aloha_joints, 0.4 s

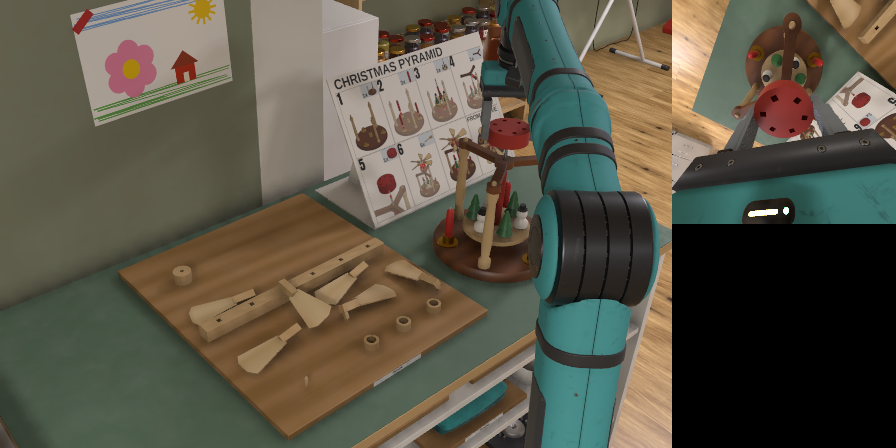R joints 62 7 79 0 95 -1, 370 -579 240, 0 1 -100, 87 49 0, 70. Camera -6 620 848, 43 -72 -55, -86 -52 0
[1.081, 0.115, 1.370, 0.004, 1.665, -0.018, 0.63]

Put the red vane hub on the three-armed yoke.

[1.080, 0.113, 1.392, 0.004, 1.646, -0.016, 0.55]
